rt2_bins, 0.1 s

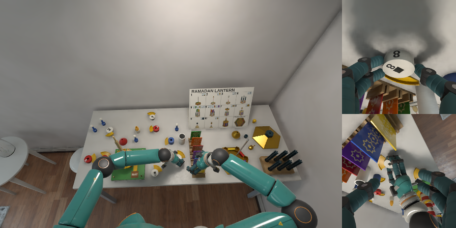R 416 -270 202, 25 34 -91, -82 57 -1, 60, tips 0 -39 145, 12 38 146, -12 38 147. L 516 -196 22, 26 -34 -91, 79 62 0, 45, tips 0 32 145, 12 -31 147, -12 -30 147. Base. Camera 100 -142 1112, 57 -2 -82, -6 -100 -1

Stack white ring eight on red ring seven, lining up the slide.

0 128 128 128 128 128 128 132 128 128 128 128 128 128 128 128 128 128 128 128 128 128 128 200 128 124 126 128 131 127 128 131 127 128 128 128
